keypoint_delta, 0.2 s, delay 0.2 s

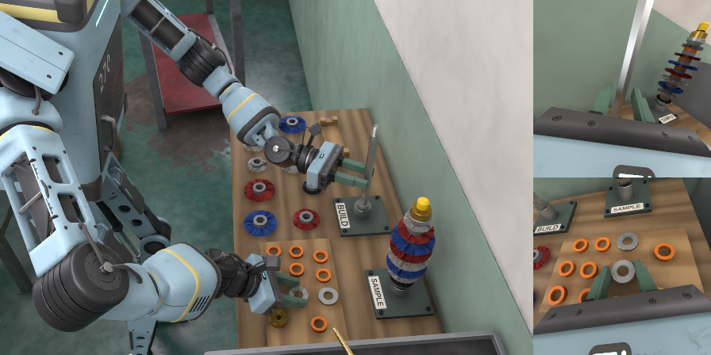R 46 944 617, 76 62 19, 25 0 -97, 41. L 208 836 847, 90 -1 -44, -44 0 -90, 34. Base. Camera 971, -1 70 71, 100 2 0

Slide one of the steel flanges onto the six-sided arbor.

R500493500502500490498500510 L494500504498500496502501504 B500500500
